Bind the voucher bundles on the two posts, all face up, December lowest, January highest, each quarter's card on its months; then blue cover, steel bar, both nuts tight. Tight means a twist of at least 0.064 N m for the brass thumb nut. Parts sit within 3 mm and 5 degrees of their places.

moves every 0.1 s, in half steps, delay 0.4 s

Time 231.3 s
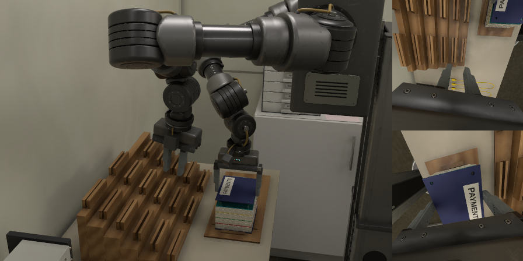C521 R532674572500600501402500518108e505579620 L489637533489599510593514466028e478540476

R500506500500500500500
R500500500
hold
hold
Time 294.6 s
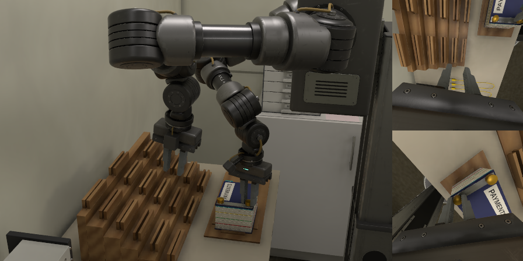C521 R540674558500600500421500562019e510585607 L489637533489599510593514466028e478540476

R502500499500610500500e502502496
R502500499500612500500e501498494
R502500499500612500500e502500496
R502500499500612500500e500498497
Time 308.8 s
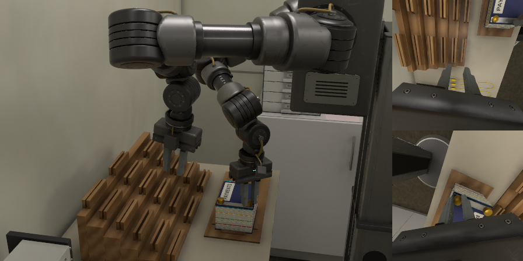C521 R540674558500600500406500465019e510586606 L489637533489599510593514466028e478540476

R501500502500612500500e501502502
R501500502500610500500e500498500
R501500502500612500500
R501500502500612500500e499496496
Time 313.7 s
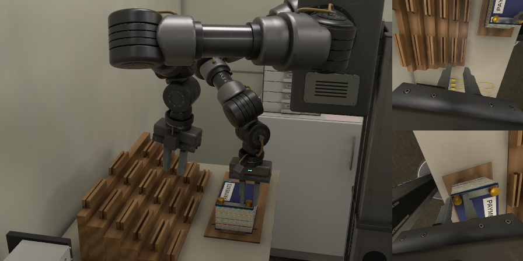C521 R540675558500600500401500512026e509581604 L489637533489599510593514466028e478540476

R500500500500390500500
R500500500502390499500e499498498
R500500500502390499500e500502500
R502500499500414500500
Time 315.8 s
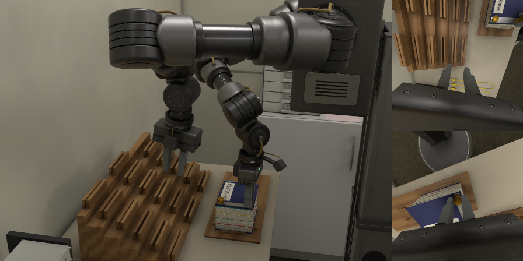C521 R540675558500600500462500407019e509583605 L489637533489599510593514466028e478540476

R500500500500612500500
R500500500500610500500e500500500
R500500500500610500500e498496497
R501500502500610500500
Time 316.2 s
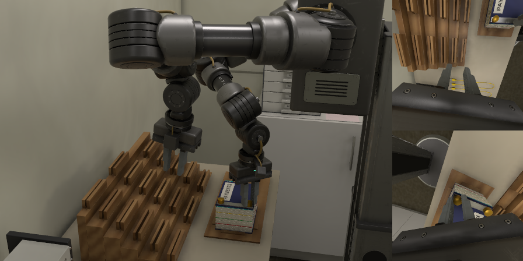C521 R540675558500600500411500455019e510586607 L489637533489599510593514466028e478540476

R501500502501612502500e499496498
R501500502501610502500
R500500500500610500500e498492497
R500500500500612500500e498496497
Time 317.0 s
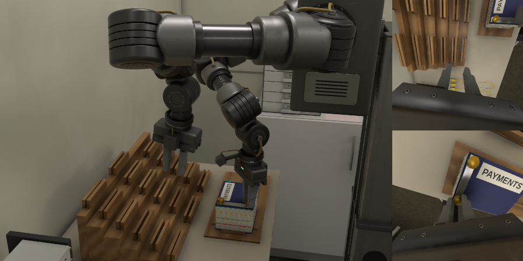C521 R540675558500600500472500596019e510586607 L489637533489599510593514466028e478540476

R500500500500612500500e499494496
R500500500500610500500
R500500500500610500500e500500500
R500500500500612500500
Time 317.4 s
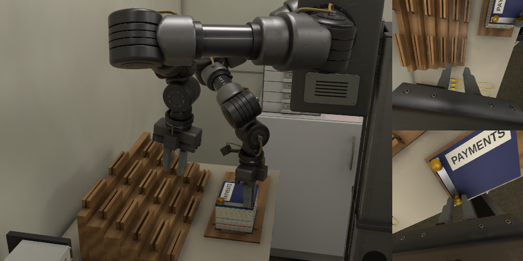C521 R540675558500600500551500586019e510586607 L489637533489599510593514466028e478540476

R500500500500610500500e499494496
R500500500500612500500e499496496
R500500500500610500500
R500500500500610500500e503512505
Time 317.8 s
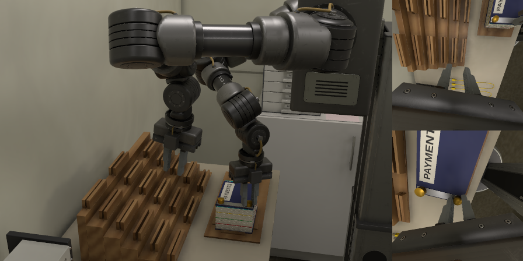C521 R540675558500600500598500521019e510586607 L489637533489599510593514466028e478540476

R500500500500588500500e498492497
R500500500500544500500
hold
hold
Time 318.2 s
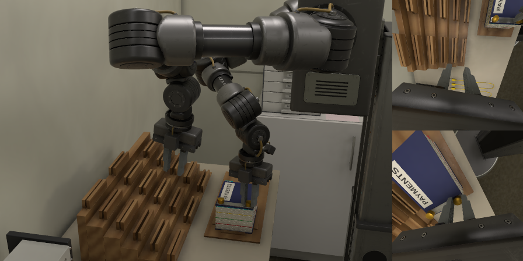C521 R540675558500600500582500443019e510587607 L489637533489599510593514466028e478541476

hold
R500500500500500500510
R500500500500500500507
hold
hold
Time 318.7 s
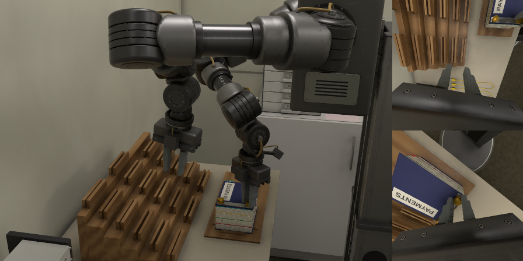C521 R540675558500600500562500421019e510586607 L489637533489599510593514466028e478540476

R500500500500476500500
R500500500500434500500
R500498500500406500500e492474486
R502498499500396500500
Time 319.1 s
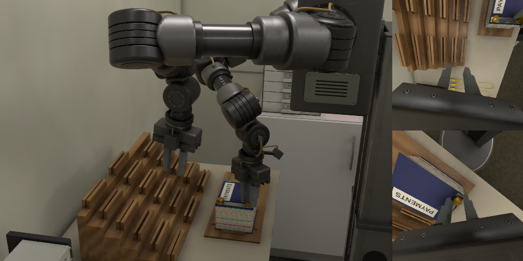C521 R540675558500600500562500421026e510586607 L489637533489599510593514466028e478540476

R503500500500394500500e498494497
R501500502500394500500
R501500502500394500500e499498498
R500500500500394500500e501504502
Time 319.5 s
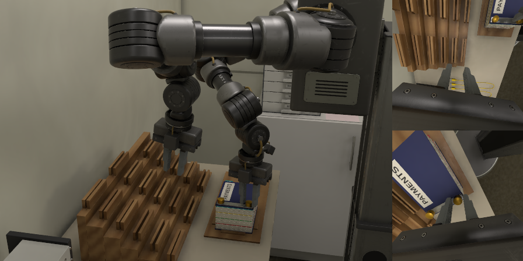C521 R540675558500600500592500461026e509583605 L489637533489599510593514466028e478540476

R500500500500394500500
R500500500500394500500e501504502
R500500500500394500500
R500500500500394500500e500498497
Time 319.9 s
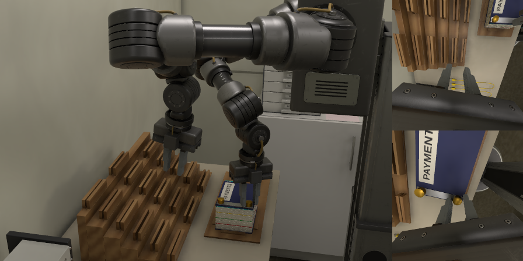C521 R540675558500600500592500538026e509581604 L489637533489599510593514466028e478540476

R500498500500394500500e501502502
R500500500500394500500
R500500500500394500500e501504502
R500500500500394500500
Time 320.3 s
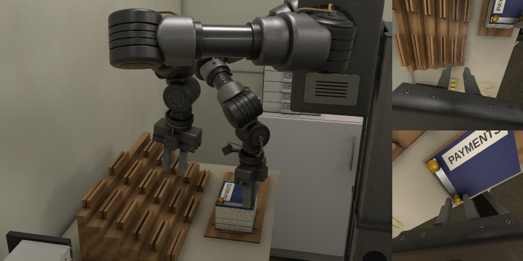C521 R540675558500600500539500592026e509581604 L489637533489599510593514466028e478541476

R500500500500418500500
R500500500500458500500
hold
hold
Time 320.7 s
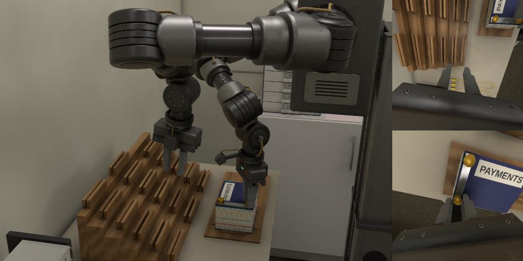C521 R540675558500600500471500596026e509581604 L489637533489599510593514466028e478540476

R501500502500502500474
hold
R500500500
hold
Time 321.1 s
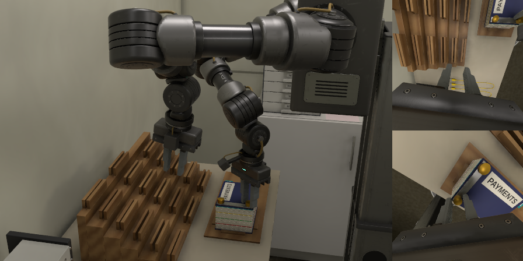C521 R540675558500600500438500578026e509580603 L489637533489599510593514466028e478540476

R500500500500524500500
R500500500500568500500
R500500500500600500500
R500500500500610500500
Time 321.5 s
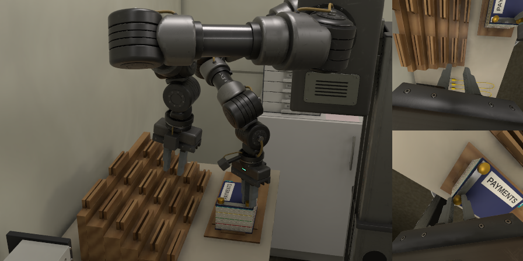C521 R540675558500600500438500579019e509580603 L489637533489599510593514466028e478540476

R500500500500612500500
R500500500501610502500e500502500
R500500500500612500500
R500500500500610500500e498494497
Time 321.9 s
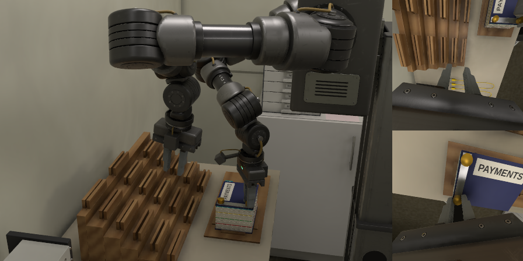C521 R540675558500600500487500599019e509583605 L489637533489599510593514466028e478540476

R500500500500610500500e498494497
R500500500500610500500
R501500502500610500500e500498500
R501500502500612500500
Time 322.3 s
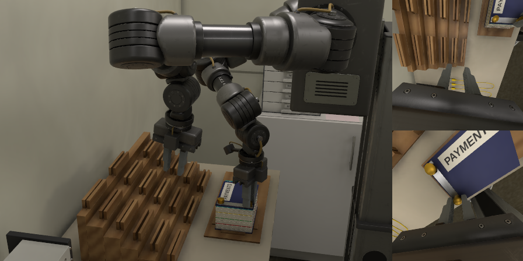C521 R540675558500600500564500577019e510586607 L489637533489599510593514466028e478540476

R501500502500612500500e498492497
R500500500500614500500
R500500500500588500500e503506500
R501500502500544500500
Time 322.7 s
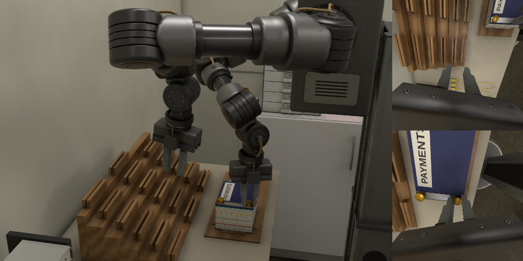C521 R540675558500600500600500507019e510586607 L489637533489599510593514466028e478540476

hold
hold
R500500500500500500517
hold
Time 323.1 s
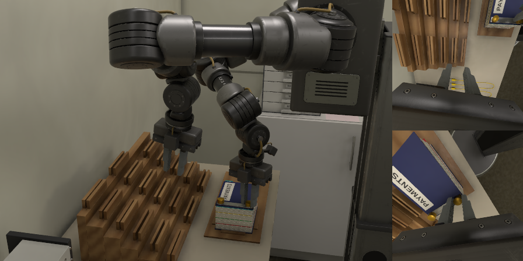C521 R540675558500600500581500442019e510586607 L489637533489599510593514466028e478540476

hold
hold
R502496499
R500476500
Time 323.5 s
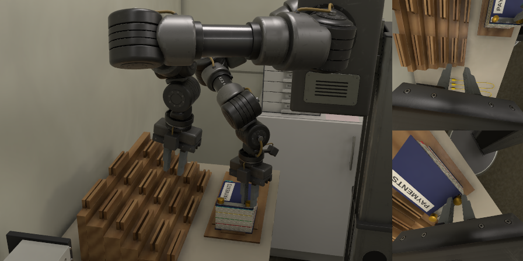C521 R540675558500600500580500441023e510586607 L489637533489599510593514466028e478540476

R500452503e481452491
R497432520e470422496
R497424541e464398508
R496432564e468416538
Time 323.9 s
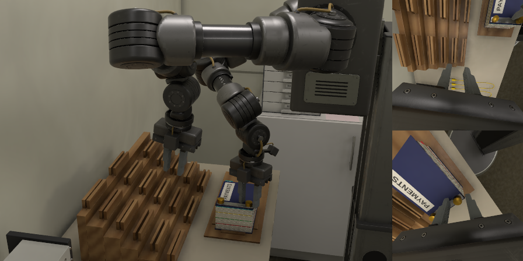C521 R540674558500600500580500440036e510586607 L489637533489599510593514466028e478540476

R495446582e474436560
R494454588e478430562
R493456586e482428564
R495464570
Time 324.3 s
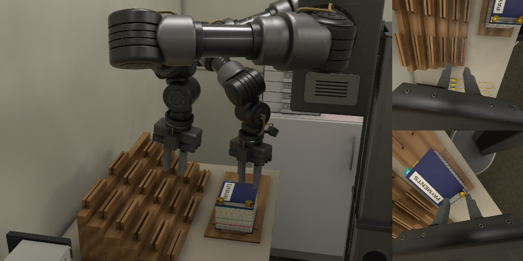C521 R539660564499600500580500440036e505572607 L489637533489599510593514466028e478540476

R498474548
R499486526
hold
hold
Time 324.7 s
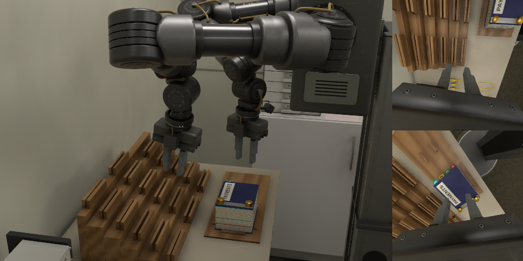C521 R538650582499600500580500440036e500557620 L489637534489599510593514466028e478540476

hold
hold
hold
hold
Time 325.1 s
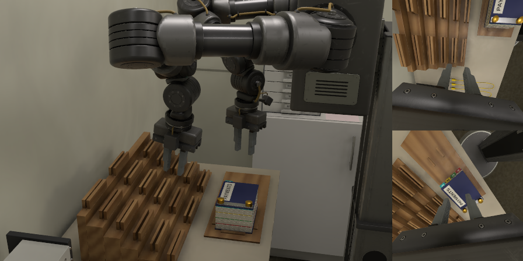C521 R537647587500600500580500440036e499553626 L489637533489599510593514466028e478540476

hold
hold
hold
hold
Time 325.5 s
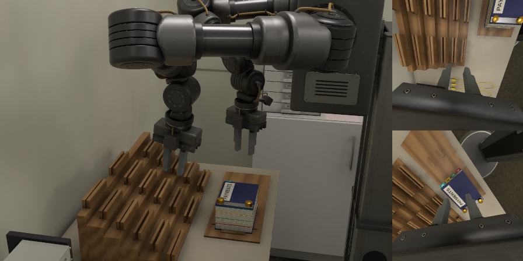C521 R537647587500600500580500440036e499553626 L489637533489599510593514466028e478540476

hold
hold
hold
hold
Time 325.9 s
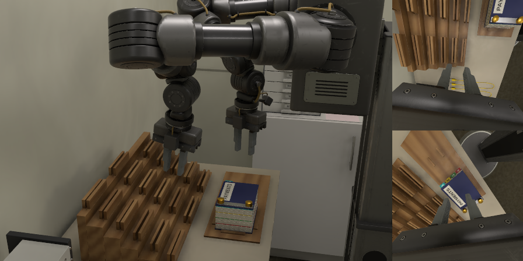C521 R537648587500600500580500440036e499553626 L489637533489599510593514466028e478540476

done
